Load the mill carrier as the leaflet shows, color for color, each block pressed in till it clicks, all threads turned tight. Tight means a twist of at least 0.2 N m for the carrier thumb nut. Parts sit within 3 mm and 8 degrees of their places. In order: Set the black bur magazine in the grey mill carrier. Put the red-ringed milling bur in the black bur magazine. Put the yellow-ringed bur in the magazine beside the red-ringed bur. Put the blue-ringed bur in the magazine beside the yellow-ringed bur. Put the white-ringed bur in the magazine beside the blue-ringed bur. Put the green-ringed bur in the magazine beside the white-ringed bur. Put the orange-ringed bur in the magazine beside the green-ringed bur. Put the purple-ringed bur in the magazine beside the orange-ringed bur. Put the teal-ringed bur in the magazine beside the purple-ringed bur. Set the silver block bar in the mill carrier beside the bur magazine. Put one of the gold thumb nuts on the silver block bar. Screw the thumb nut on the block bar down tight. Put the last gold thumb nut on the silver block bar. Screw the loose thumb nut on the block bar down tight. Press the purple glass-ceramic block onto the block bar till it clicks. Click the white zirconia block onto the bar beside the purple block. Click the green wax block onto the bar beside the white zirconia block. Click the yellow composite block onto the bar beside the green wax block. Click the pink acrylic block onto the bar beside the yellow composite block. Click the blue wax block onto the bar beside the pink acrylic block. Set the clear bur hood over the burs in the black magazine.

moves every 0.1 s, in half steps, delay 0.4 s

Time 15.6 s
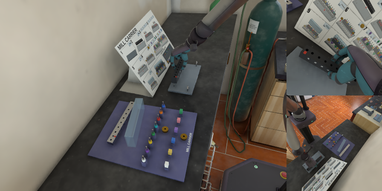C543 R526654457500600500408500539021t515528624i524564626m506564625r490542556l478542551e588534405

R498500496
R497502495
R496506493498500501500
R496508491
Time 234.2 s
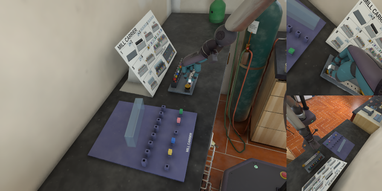C543 R534642423498600501407498537000t515535624i517557625m506545563r490542556l478542551e613521400

R504536513
hold
hold
Rt504516494r500501500
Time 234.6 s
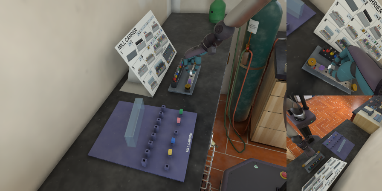C543 R538649439498600501408498539000t515535624i517557625m506545563r490542556l478542551e617530411

hold
hold
hold
hold
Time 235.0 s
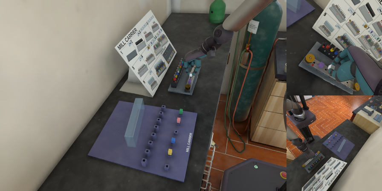C543 R538653440498600501408497539000t515535624i517557625m506545563r490542556l478542551e617532413

R502498495
Rt502515495
hold
hold
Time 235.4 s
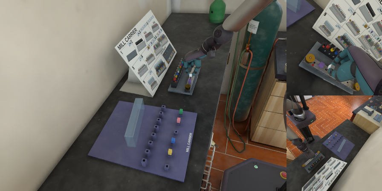C543 R538653440498600501408497539000t517536624i517557626m506545563r490543556l478542551e617532413

hold
R502500499500498500500
R502504499501496497500
R502508499
R502508499501496497500
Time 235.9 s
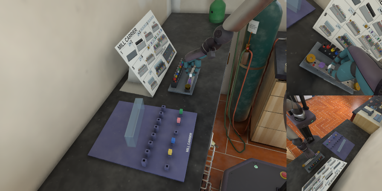C543 R538653440498600501408497539000t517535624i517557626m506545563r490543556l478542551e617532413

R502506499
R502504499
R502504499
R502504499
R501506497
